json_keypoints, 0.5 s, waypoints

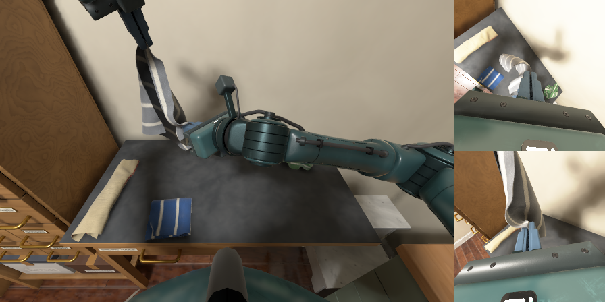R 460 86 1137, 65 68 -34, 72 -69 1, 2. L 507 157 1305, 50 2 -86, 55 -78 30, 2. Base. Head 0 42. Camera 113 1 1380, 74 0 -67, 0 -100 0
{"right": {"points": [382.1, 4.3, 1177.3, 452.4, 93.4, 1136.7, 468.4, 78.2, 1136.9]}, "left": {"points": [446.3, 155.0, 1408.2, 512.7, 148.6, 1307.9, 500.5, 165.8, 1301.2]}, "base": [0.0, 0.0, 0.000], "head": [0.001, 0.735]}

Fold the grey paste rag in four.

{"right": {"points": [391.5, -65.7, 1218.8, 433.7, 23.2, 1149.0, 454.7, 10.6, 1149.9]}, "left": {"points": [442.3, 138.0, 1393.2, 491.5, 124.8, 1283.8, 472.6, 138.5, 1276.4]}}
